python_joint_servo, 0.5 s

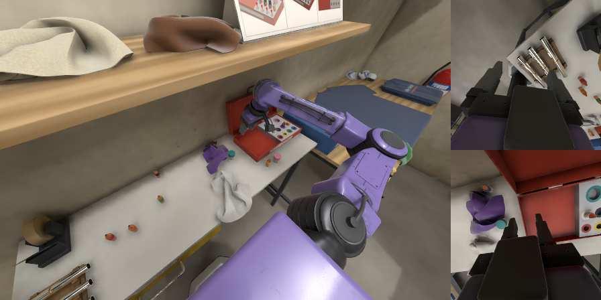R joints 112 95 80 117 -63 -101 56, 458 -438 122, 33 -1 -95, -3 -100 0, 40. L joints 136 105 63 136 39 144 -162, 319 380 121, -1 0 -100, 64 -77 0, 94. Torso joints 669. Base. Head -38 48. Camera 112 -49 553, 53 -41 -74, -62 -79 0
right.servo_j([1.950, 1.651, 1.401, 2.048, -1.095, -1.771, 0.982])
right.gripper.move(0.040)
left.servo_j([2.382, 1.831, 1.100, 2.367, 0.685, 2.508, -2.832])
left.gripper.move(0.094)
torso.move(0.669)
base.move(0.000, 0.000, 0.000)
head.move(-0.665, 0.838)

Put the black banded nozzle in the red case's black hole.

right.servo_j([1.956, 1.371, 1.361, 2.139, -1.108, -1.721, 1.262])
